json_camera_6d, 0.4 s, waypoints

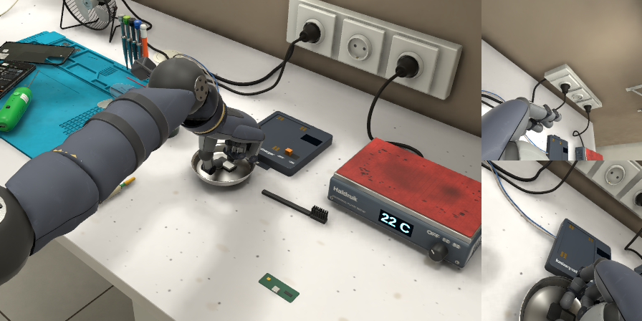R -23 10 907, -6 77 63, 72 -41 56, 6, tips 18 32 106, 18 61 108, 6 45 63, -10 43 56, -22 42 51. L -213 -320 955, 73 41 -55, -62 6 -78, 96, tips 15 12 123, 21 -106 124, 4 -106 125, -13 -107 122, -28 -104 102. Camera 568, 2 -80 -61
{"right": {"position": [-0.023, 0.010, 0.907], "rotation": [-0.690, -0.487, 0.536, 0.722, -0.406, 0.560], "gripper": 0.006, "thumb": [0.018, 0.032, 0.106], "index": [0.018, 0.061, 0.108], "middle": [0.006, 0.045, 0.063], "ring": [-0.010, 0.043, 0.056], "little": [-0.022, 0.042, 0.051]}, "left": {"position": [-0.213, -0.320, 0.955], "rotation": [0.288, -0.909, -0.303, -0.624, 0.062, -0.779], "gripper": 0.096, "thumb": [0.015, 0.012, 0.123], "index": [0.021, -0.106, 0.124], "middle": [0.004, -0.106, 0.125], "ring": [-0.013, -0.107, 0.122], "little": [-0.028, -0.104, 0.102]}}

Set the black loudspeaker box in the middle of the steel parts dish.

{"right": {"position": [-0.023, 0.011, 0.908], "rotation": [-0.690, -0.487, 0.536, 0.722, -0.404, 0.562], "gripper": 0.007, "thumb": [0.018, 0.030, 0.106], "index": [0.018, 0.062, 0.108], "middle": [0.006, 0.045, 0.063], "ring": [-0.010, 0.043, 0.056], "little": [-0.022, 0.042, 0.051]}, "left": {"position": [-0.212, -0.319, 0.955], "rotation": [0.288, -0.908, -0.303, -0.623, 0.062, -0.779], "gripper": 0.096, "thumb": [0.015, 0.012, 0.123], "index": [0.021, -0.106, 0.124], "middle": [0.004, -0.106, 0.125], "ring": [-0.013, -0.107, 0.122], "little": [-0.028, -0.104, 0.102]}}
